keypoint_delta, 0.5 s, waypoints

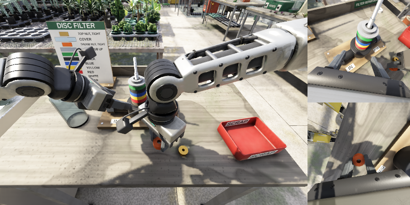R 16 335 189, 0 100 0, -66 0 75, 32. L -111 268 298, 49 71 50, 71 0 -70, 75. Base. Head 0 43. Camera 391, 0 69 73, 100 0 0

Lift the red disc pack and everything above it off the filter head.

R501543497489500503512500495 L553517542500500500499500500 B500500500
